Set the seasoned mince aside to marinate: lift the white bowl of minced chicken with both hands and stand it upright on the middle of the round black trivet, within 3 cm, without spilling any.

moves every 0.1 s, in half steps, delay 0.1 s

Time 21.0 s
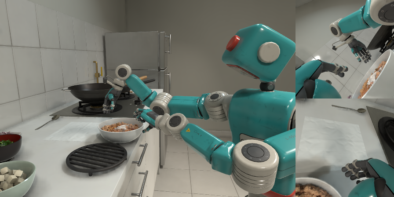C512 R458555449496587451438536570043t510505582i514559583m503558582r491561581l482557572e513551450 L492558413441562553543579456048t510496582i515436584m504440583r493474543l486474539e553559345

R506526494t500505500i500495500m500495500r500496500l500496500e509514511 L494520513t500496500m500505500
R508526496t500504500i500495500m500495500r500495500l500495500e511514512 L494520513t500496500m500505500
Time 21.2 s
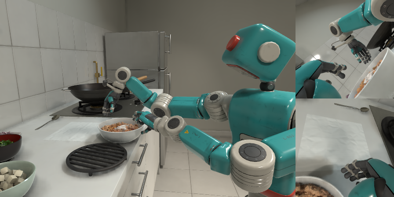C512 R458558448497587451437536568037t510508582i514556583m503555582r491559581l482554572e514552450 L490560414441562553544579457046t510494582i515433583m504443583r493474543l486474539e553560347

R509528494t500504500i500495500m500495500r500495500e509514511 L493520510t500496500m500505500
R509526497t500504500i500495500m500495500r500495500l500496500e509512511 L493520510t500496500m500505500
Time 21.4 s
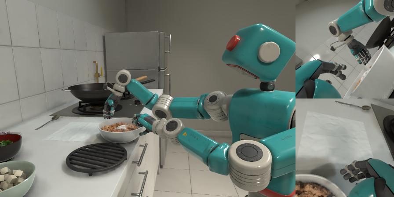C512 R458561448497587451437536568031t510511582i514553583m503551582r491555581l482551572e516554452 L489563416441562553544579457042t510491582i515432583m504446583r493474543l486474539e553561349

R509522497t500504500i500495500m500496500r500495500l500495500e507512507 L494518508t500497500m500505500
R508518496t500504500i500495500m500496500r500495500l500495500e504508505 L497514508t500497500m500505500
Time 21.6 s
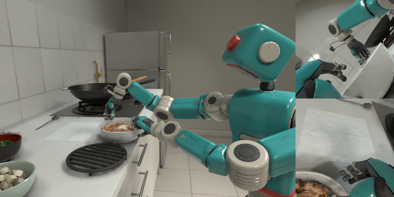C512 R459564447497587451437536568026t510513582i514550583m503548582r491552581l482549572e517555453 L488565417441562553544579457038t510489582i515432583m504449583r493474543l486474539e553562351

R507512497t500504500i500495500m500496500r500495500l500495500 L499510504t500496500m500505500
R507506500t500504500i500494500m500496500r500494500l500495500 L501504503t500496500m500505500
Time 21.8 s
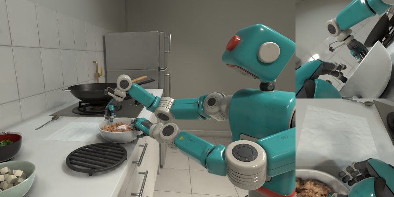C512 R459566447497587451437536569021t510515582i514547583m503546582r491549581l481545572e518556454 L487567417441562553544579457035t510487582i515432583m504452583r493474543l486474539e553562353

Rt500504500i500494500m500496500r500494500l500495500 Lt500496500m500505500
Rt500504500i500494500m500496500r500494500l500494500 Lt500496500m500505500
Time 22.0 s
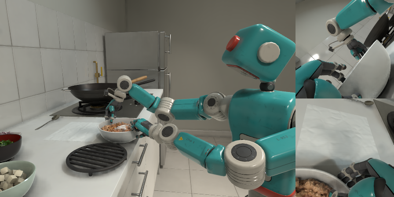C512 R459566447497587451437536568015t510518582i514543583m503543582r491546581l481542572e518557454 L487567418441562553544579457031t510485582i515432583m504456583r493474543l486474539e553563353

R506500499t500504500i500494500m500496500r500494500l501494500 Lt500496500m500506500
Rt500504500i500494500m500495500r500494500l501494500 Lt500496500m500506500
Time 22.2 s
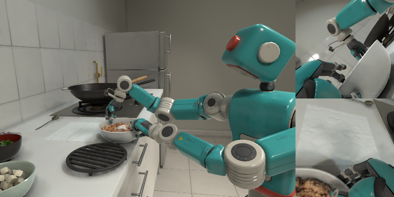C512 R459566447497587451437536568010t510520582i514539583m503541583r491542581l481538572e518557454 L487567418441562553544579457027t510482582i515432583m504459583r493474543l486474539e553562354

Rt500505500i500494499m500495500r500494500 Lt500496500m500506500
Rt500505500i500495499m500495500r500494500 Lt500495500m500506500
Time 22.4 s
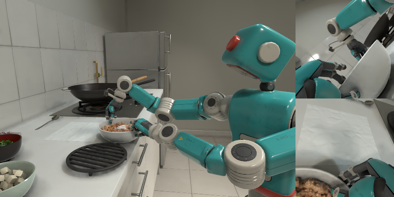C512 R459566447497587451437536568004t510522582i514536583m503538583r491538581l482535572e518557454 L487567418441562553544579457023t510480582i515432583m504463583r493474543l486474539e553562354

Rt500505500i500498499m500495500r500495499 Lt500495500
Rm500500499r500494499l500498500 Lt500493498i500502501m500503498
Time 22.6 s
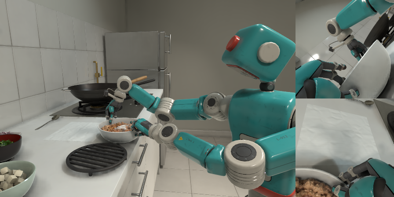C512 R459567447497587451437536568001t510524583i514535583m503536583r491534581l482534572e518557454 L487567418441562553544579457019t510478583i515432583m504466584r493474543l486474539e553562354

Rt502517492i499490495m500496497l500497500 Lt502479489i500511502m499510492r500500499l500500499
Rt504529481i498482491m500492495r502495498 Lt505468477i499520502m499516487r500500498l500500498
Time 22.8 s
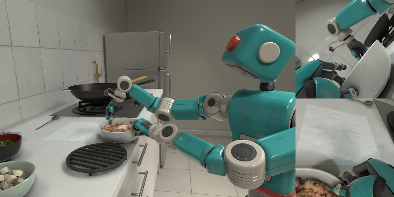C512 R459566447497587451437536568000t510525583i514535583m503536583r491533581l482533572e518557454 L487567418441562553544579457017t510477582i515433583m504466583r493474543l486474539e553562353

R508498498t506535471i497478486m501489493r503492496 Lt506467475i499520501m498518486
R508498498t506532473i497477485l501498499 Lt505471478i499514499m497522483r500500498l500500498
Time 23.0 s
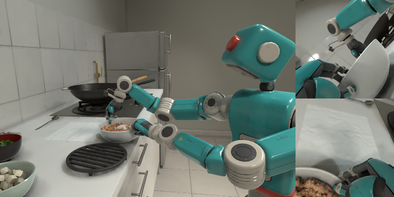C512 R459567447497587451437536568000t510528582i514535583m501535582r491533581l482531573e518557454 L487567418441562552544579457006t510472580i515447585m504464583r493474542l486474537e553563353

Rt506532474i497475484m502488493l502497499 Lt505471480i499509498m496526481r500500498
Rl501498499 Lt505467479i500508495m494529479l500500498
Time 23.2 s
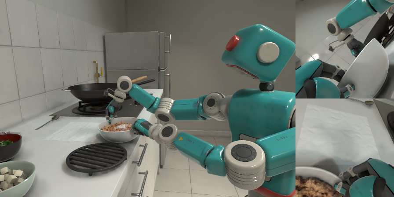C512 R459567447497587451437536568000t510529581i514535583m501535582r492533581l482531572e518557454 L487567418441562552544579457000t510470580i514456584m504464584r493474541l486474536e553563353

R508494498r501492495 L504494501i500505497r500500498
R507488497 L503488502t505466476m493529476
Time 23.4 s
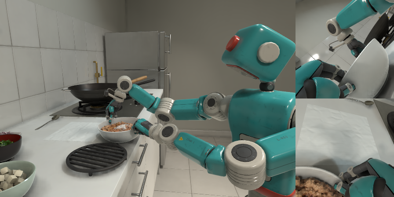C512 R459566447497587451436536568000t510528581i514535583m503535582r492533581l482531572e518557454 L487567417441562552544579457000t511470581i514460582m505464585r493474540l486474535e553563353

R507480497 L505480503
R508474498e497472505 L505472503t505465474i500502500m492530474r500499499l500499499
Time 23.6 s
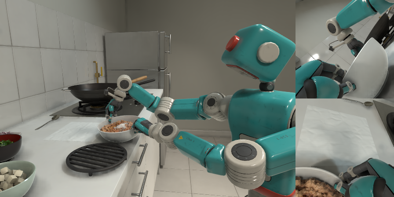C512 R459565447497587451436536568000t511529581i514535583m504536582r491533580l482530572e518556454 L487566417442562552544578457000t511470582i515459582m505464585r493474539l486474535e552562353

R509472497e498470506 L505470503
R509476497 L505474503
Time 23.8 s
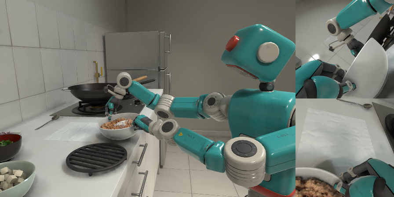C512 R459562447497587451436536568000t511529581i514535583m504536582r491533580l482530572e518554455 L487563417442562552544578457000t512469582i515459582m505464586r493473538l486473534e552560352

R509484497 L503482502i499503498m492530472r500499499
R508490498
